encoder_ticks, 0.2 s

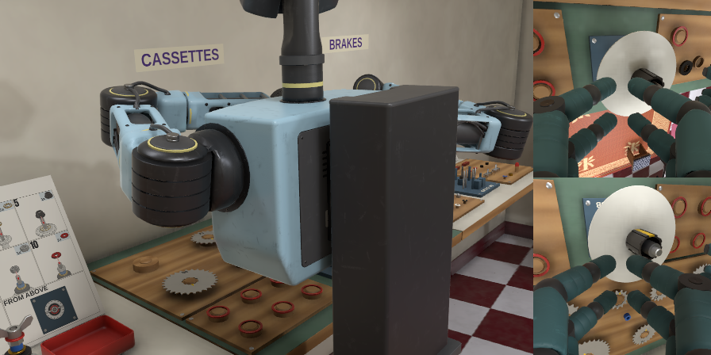R joints 105 130 -92 137 113 -99 -79, 232 -370 176, 0 39 -92, -1 92 39, 8, tips 19 -13 130, 19 11 130, -19 12 130, -19 -13 130. L joints 101 -18 -90 98 -92 65 29, 231 -249 176, 1 -39 -92, 1 -92 39, 9, tips 19 12 130, 19 -13 130, -19 -12 130, -19 13 130. Torso joints 720. Base. Camera -448 628 530, 66 -70 -27, -74 -68 -4
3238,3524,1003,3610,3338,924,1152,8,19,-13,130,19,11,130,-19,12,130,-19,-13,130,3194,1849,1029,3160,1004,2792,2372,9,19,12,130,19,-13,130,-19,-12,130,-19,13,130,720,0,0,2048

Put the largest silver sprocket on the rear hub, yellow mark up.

3250,3332,969,3531,3340,972,1212,1,19,-9,129,19,5,128,-19,6,128,-19,-8,128,3184,1919,1026,3141,1020,2799,2317,2,19,8,129,19,-7,128,-19,-6,128,-19,8,128,721,0,0,2048
